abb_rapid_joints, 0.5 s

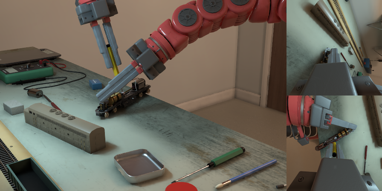R joints 63 26 -30 -1 3 -30 -81, 589 -249 950, -14 26 -95, 96 -19 -19, 10. L joints -28 9 -10 15 -48 -13 110, 653 -186 899, 79 -22 -57, 44 -45 78, 0. Torso joints 830. Camera 991 447 1140, -54 -78 -32, -82 58 -3
T_ROB_R: MoveAbsJ [63.4,25.5,-29.9,-0.8,3.2,-29.7,-81.4], vmax, fine, tool0;
T_ROB_R: g_MoveTo 9.9;
T_ROB_L: MoveAbsJ [-28.3,8.9,-9.7,14.7,-47.8,-12.6,110.0], vmax, fine, tool0;
T_ROB_L: g_MoveTo 0.0;
Set_torso [829.9];

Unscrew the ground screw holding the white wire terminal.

T_ROB_R: MoveAbsJ [63.0,25.5,-29.7,-0.8,3.1,-29.7,-81.5], vmax, fine, tool0;
T_ROB_R: g_MoveTo 0.5;
T_ROB_L: MoveAbsJ [-28.3,8.9,-9.6,14.6,-47.8,-12.6,110.1], vmax, fine, tool0;
